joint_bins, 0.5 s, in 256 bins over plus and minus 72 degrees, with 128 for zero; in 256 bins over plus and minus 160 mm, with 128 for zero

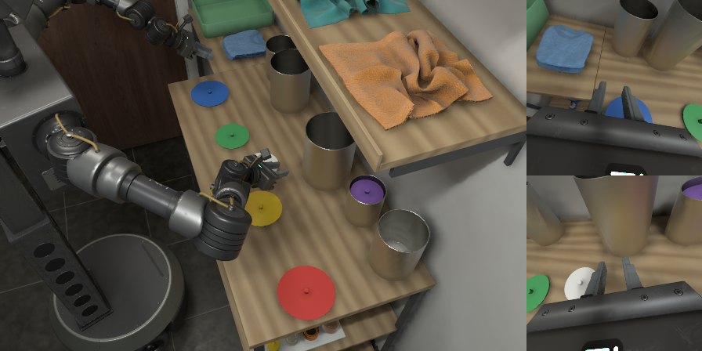R joints 82 67 -122 121 11 -49 -89, 570 -367 117, 86 6 -51, 6 -100 0, 29. L joints 86 43 -109 100 -20 -32 -72, 687 221 134, 74 -28 -61, -35 -94 0, 29. Torso joints 759. Camera 12 -1069 1207, 36 51 -78, 81 -59 -1

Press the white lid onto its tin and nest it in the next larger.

111 103 127 118 157 126 106 67 128 128 128 128 128 128 128 67 128
